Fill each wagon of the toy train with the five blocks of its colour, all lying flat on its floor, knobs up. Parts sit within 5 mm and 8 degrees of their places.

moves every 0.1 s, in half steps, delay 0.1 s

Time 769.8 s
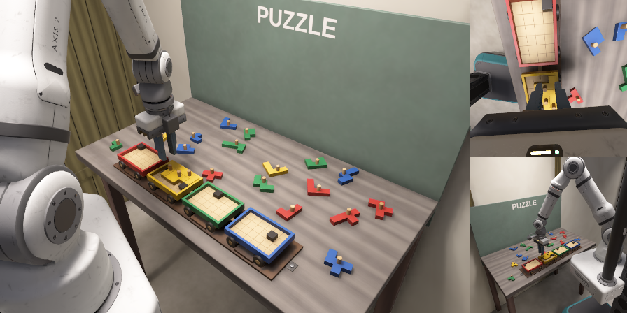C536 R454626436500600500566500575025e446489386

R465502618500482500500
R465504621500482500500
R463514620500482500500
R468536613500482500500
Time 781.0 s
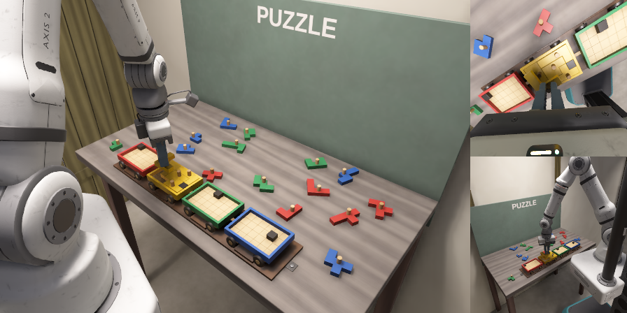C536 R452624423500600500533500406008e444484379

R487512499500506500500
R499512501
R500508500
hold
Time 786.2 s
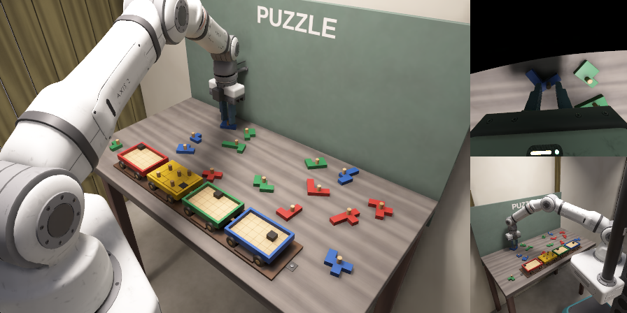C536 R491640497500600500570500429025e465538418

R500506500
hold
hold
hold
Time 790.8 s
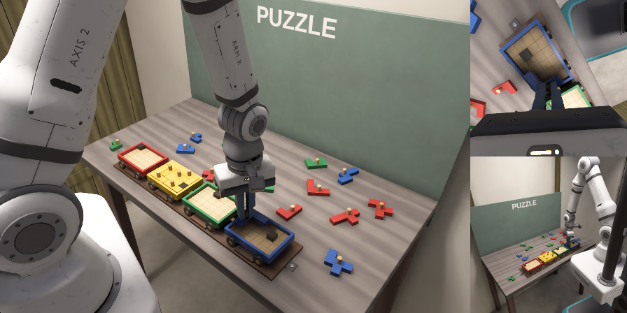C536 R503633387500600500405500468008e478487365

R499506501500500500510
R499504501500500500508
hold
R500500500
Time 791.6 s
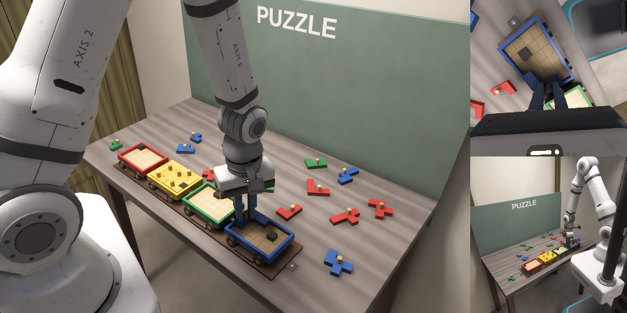C536 R503634387500600500405500468016e479488366

R493458516500498500500
R485464536500496500509
R474478571500494500500
R460492600500492500500
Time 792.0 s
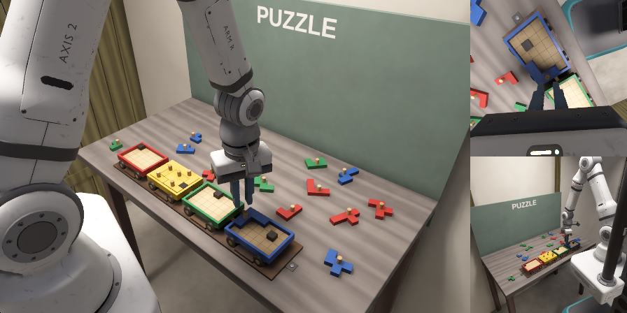C536 R501626391501600500406501467016e473484363

R452500620499490501500
R451500627501490501500
R450500629501490501500
R448500630501490501500
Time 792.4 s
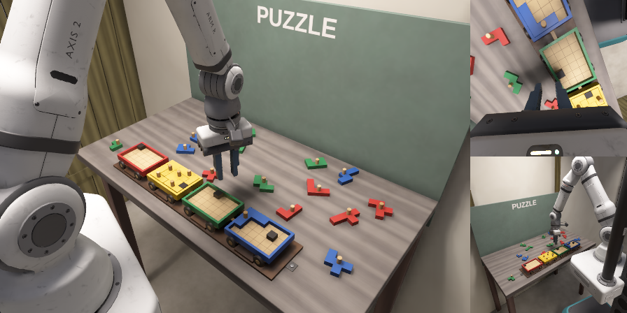C536 R492626415500600500408500461025e467486374

R448500630500488500500
R448500630501488501500
R448500630501490501500
R450502631501490501500
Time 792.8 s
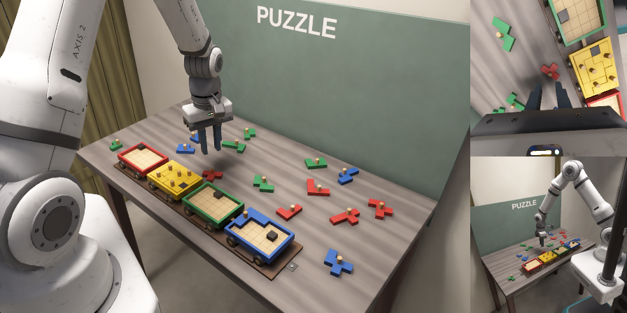C536 R481626441500600499411500454025e461492387

R450506629503490500500
R450514629503490500500
R452534620500490500500
R458552609500490500500
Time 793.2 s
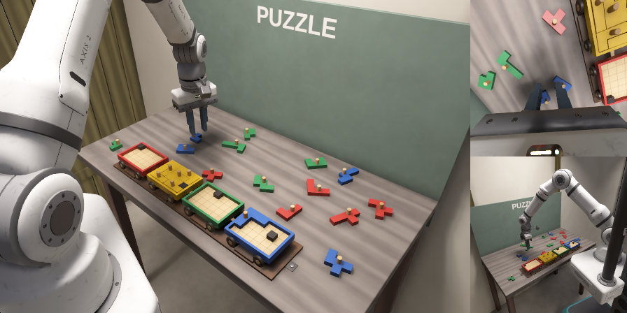C536 R469629469500600500415500447025e454506403

R469554576
R483538544
R495520517
R500508506501498501500
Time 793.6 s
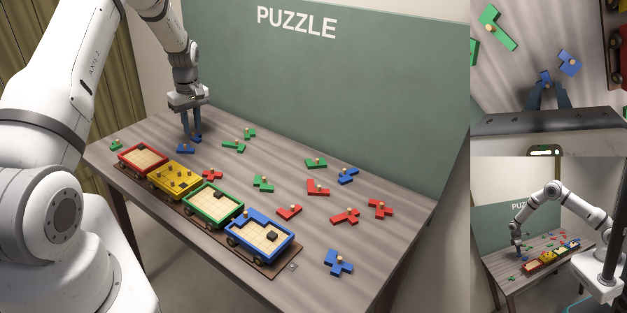C536 R465637480500600499417500445025e452517412

R501500501
hold
hold
R501510499
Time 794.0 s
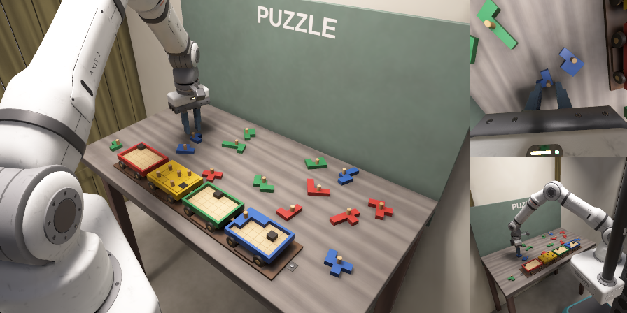C536 R465637481500600500417500444025e452517412

R501522499
R501526499
R500520500500500500475
hold
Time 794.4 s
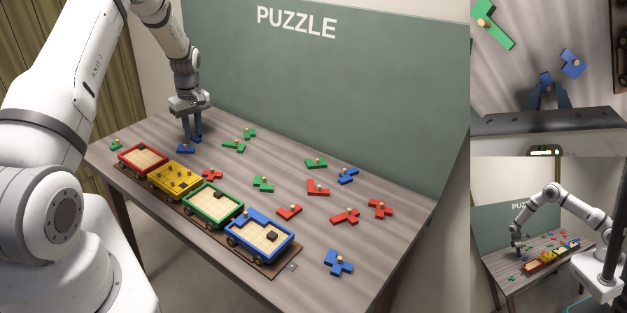C536 R465641481500600500417500444025e452519413

hold
R500500500
hold
hold
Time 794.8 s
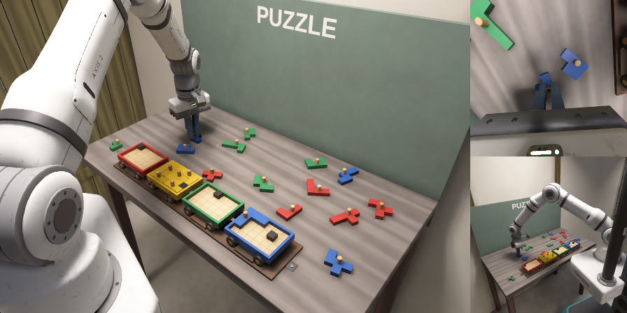C536 R465642481500600500417500444008e452520413

R500498500
R500482500
R503462494500498500500
R509432476500490500500
R518416449500480500500
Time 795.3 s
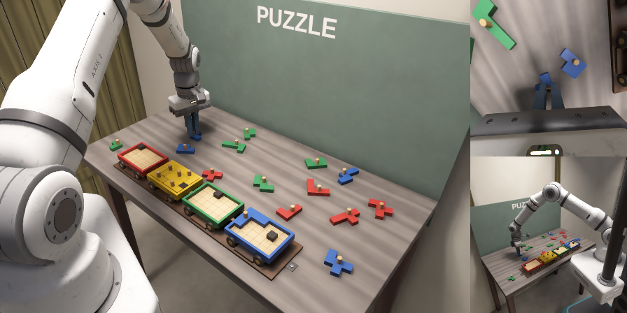C536 R465637480500600500418500443008e452515410

R530428416500468500500
R540454391500458500500
R545482380500452500500
R545492377500450500500
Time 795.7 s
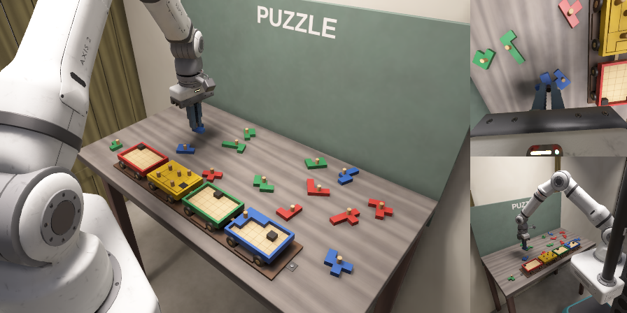C536 R472625463500600501434500425008e455499396

R545500374497448500500
R546500376497448500500
R546500376499450499500
R545500377500450500500
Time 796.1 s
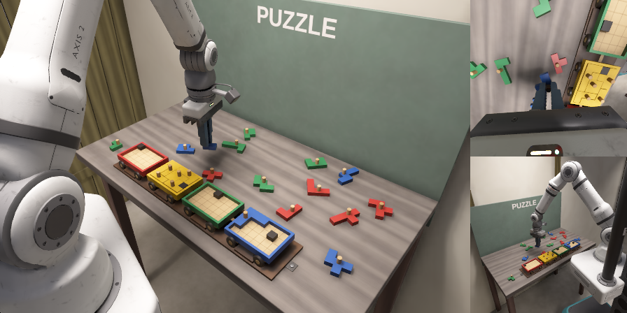C536 R480624441500600500460500408008e459492387

R545500377500450500500
R545500377500450500500
R546500376499450499500
R546500376499450499500
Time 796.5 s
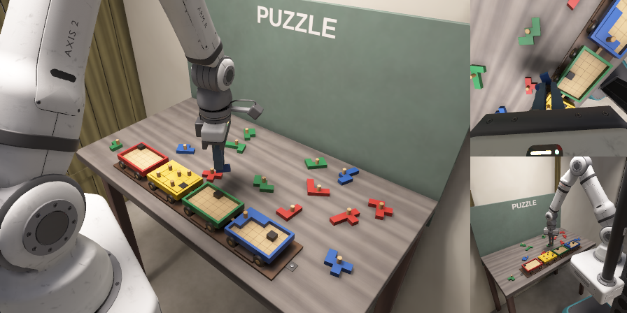C536 R491624413500600501497501400008e466485372

R546500379499448499500
R546500379499448499500
R545498380497450500500
R544500384499454501500
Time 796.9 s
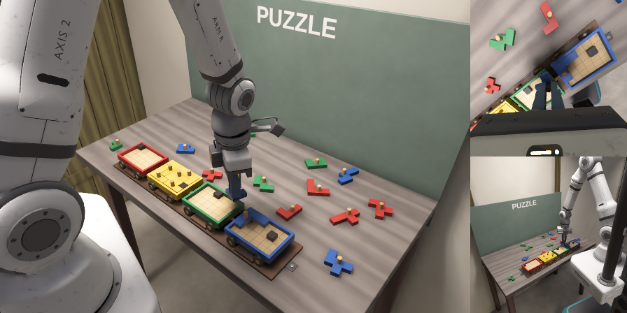C536 R499624392500600501528501404008e470482362

R536500407500462500500
R527502434499472499500
R515506467499484499500
R505512489
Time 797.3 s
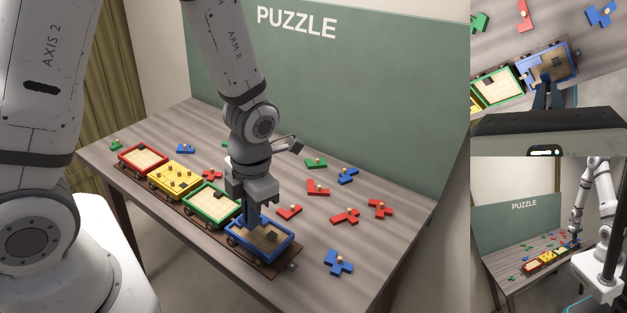C536 R506624373500600501552501415008e475480352

R501512499
R501508501
hold
hold
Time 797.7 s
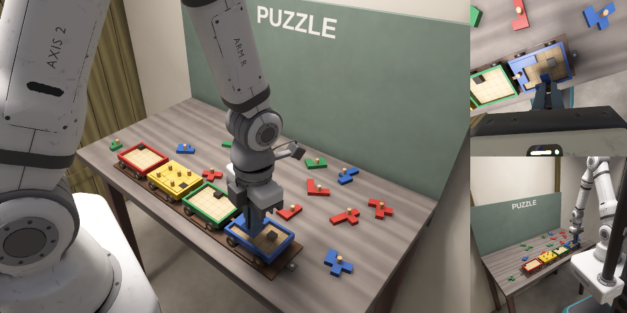C536 R507627371500600500555500416008e477482353

hold
R500502500
R501506501
R501510501500502500500
R501512501
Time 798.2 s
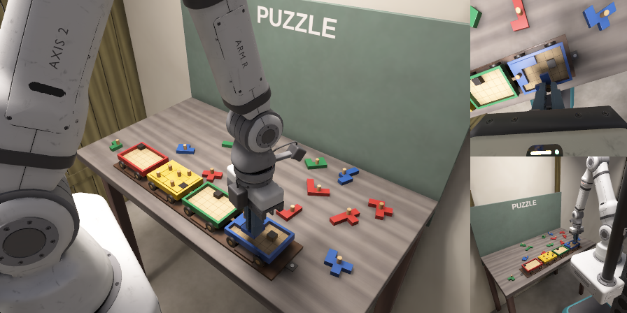C536 R507628371500600500554500416008e478482353

R500512500
R500512500
R500512500
R500512500
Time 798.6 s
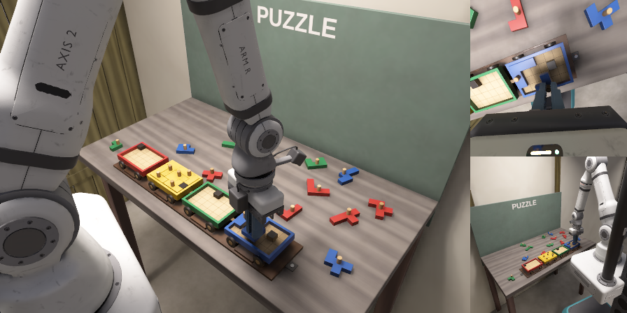C536 R507630371500600500554500416008e480484355

R500512500
R500512497
R498510496
R498508496
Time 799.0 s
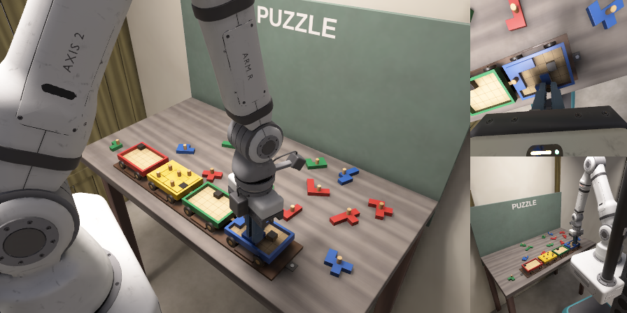C536 R507633371500600500554500416008e483485356

R499506499500500500510
R500504500500500500508
hold
hold
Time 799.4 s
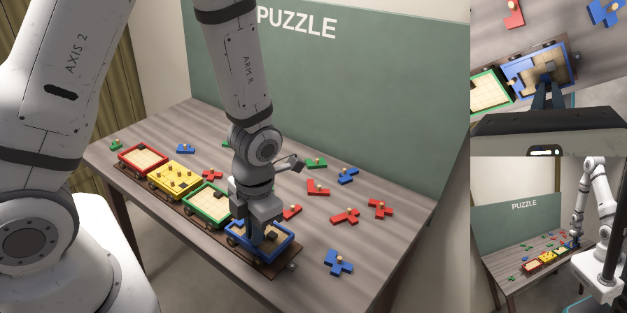C536 R507634371500600500554500416018e483486356

hold
hold
hold
hold
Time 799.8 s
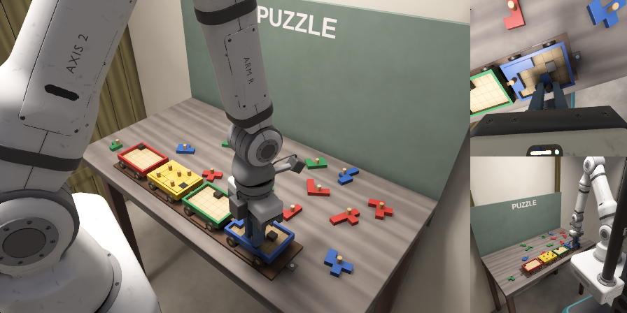C536 R507634371500600500554500416016e483486356

hold
R500484500
R500468500
R504466504500498500500
R514476514500494500509
R541488541501486499500
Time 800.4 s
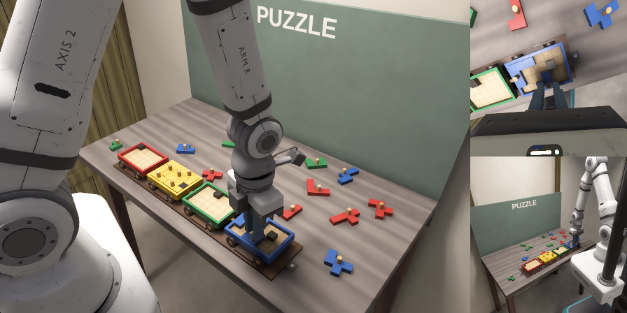C536 R508629371500600500555500416016e479483354

R567496566503480497500
R586500587504474496500
R596502597504470496500
R600500601504468496500
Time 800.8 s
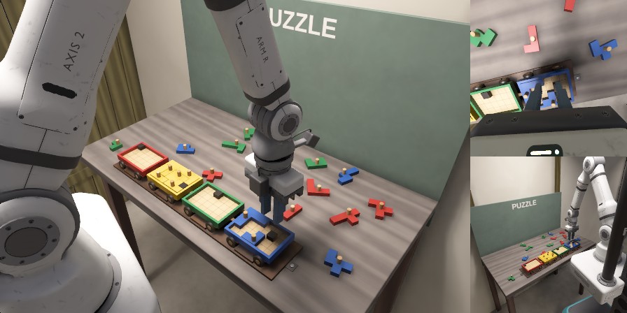C536 R521628385502600502566500425025e484488360

R602500602504468496500
R603500603506468494500
R602500602506468494500
R602502602507468496500
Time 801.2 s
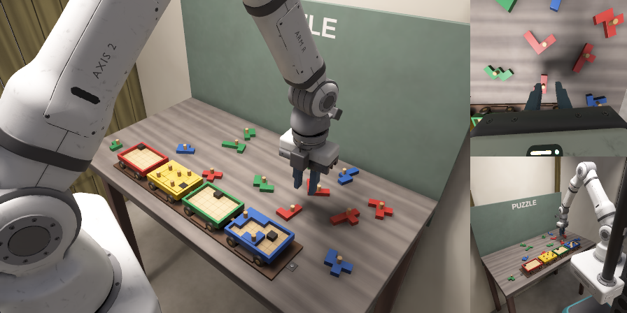C536 R539628403504600505580500440025e490495367

R600506601506468497500
R596524597506470497500
R586540587506472497500
R561546561506480497500
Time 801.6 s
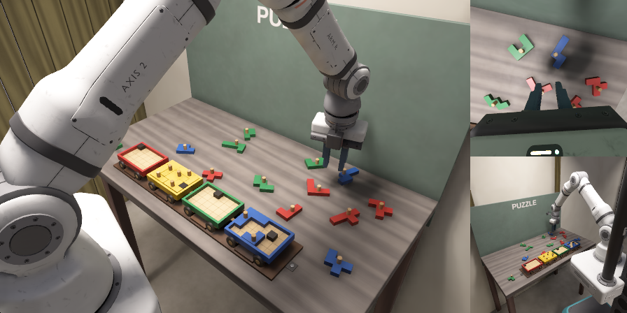C536 R561630426504600509592500461025e503515378

R536538534504488498500
R514520514
hold
hold
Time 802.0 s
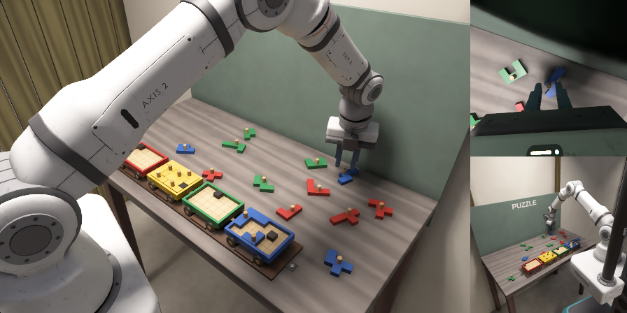C536 R567637432503599511595500468025e506522381

hold
hold
R499510499
R497520497
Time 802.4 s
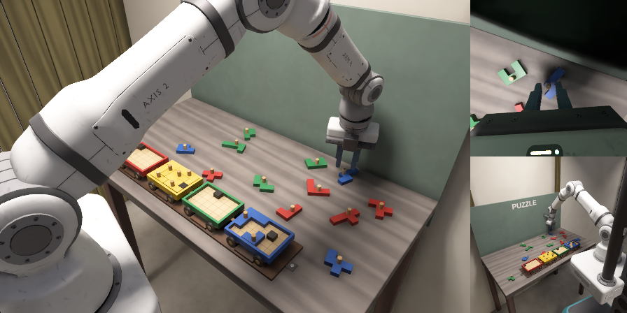C536 R567637432504599512595500468025e506522381

R497526497
R499520499500500500475
R500512500
hold
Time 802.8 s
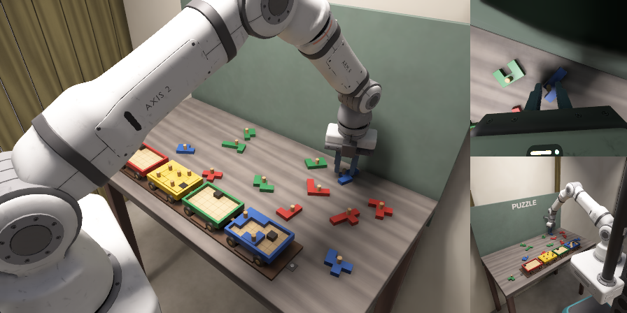C536 R567641432504599512595500468018e507524381

hold
hold
hold
R499496499
R499482499
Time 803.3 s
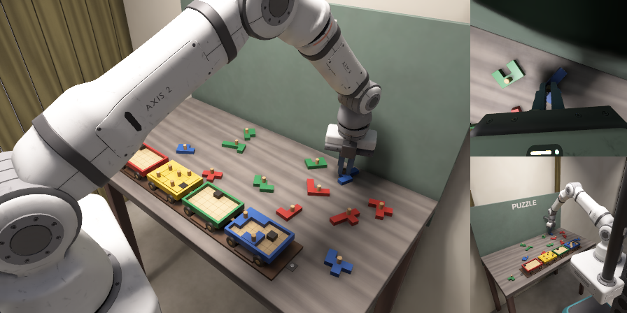C536 R567642432504599512595500468008e507524381

R496462496500502500500
R484432482500512500500
R465416464500524500500
R442426442500540500500
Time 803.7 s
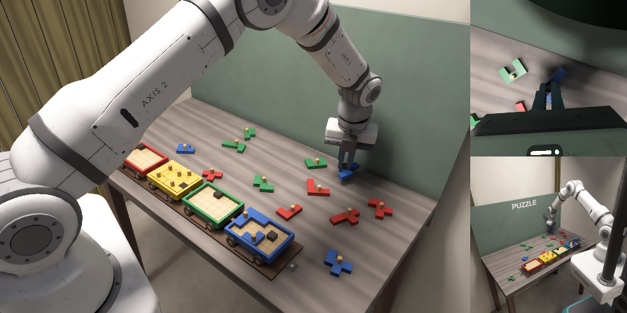C536 R565632430504599512593500463008e503514378

R423454424500550500500
R414482416499556501500
R411492413499558501500
R411500413499558501500
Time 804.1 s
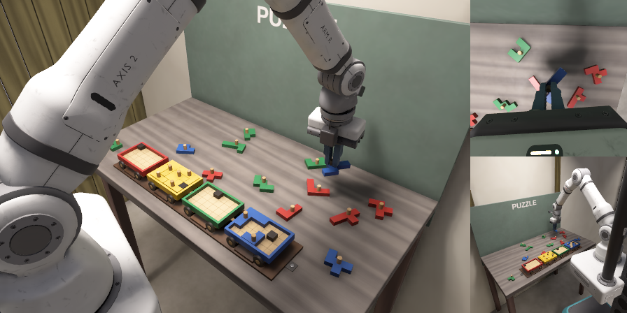C536 R550624415508599510575500434008e492498369

R411500413497558500500
R413500412499558501500
R413500415499558501500
R414500413499558501500
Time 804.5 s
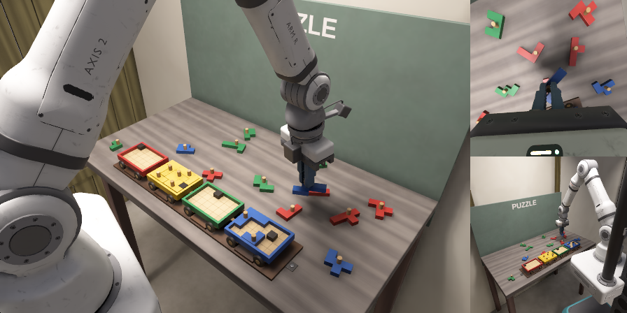C536 R533624397511599506543500410008e483488362

R419500420499556501500
R435500435500546500500
R454500453500532500500
R475506477499518501500
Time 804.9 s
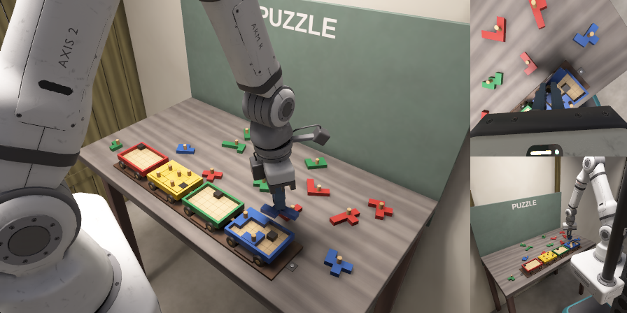C536 R519624384512599502512500401008e477483357

R491512492
R500514500
hold
R500502500
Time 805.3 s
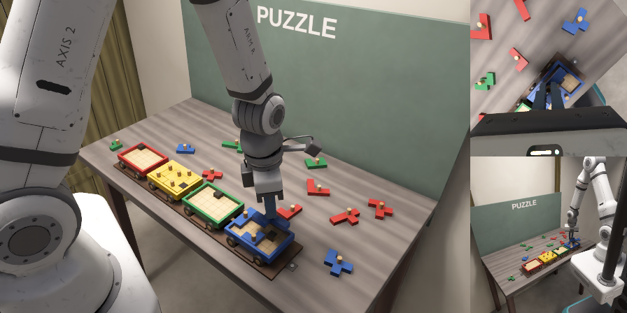C536 R516626381512599500504500400008e477483357

hold
hold
R500502500
R501506501
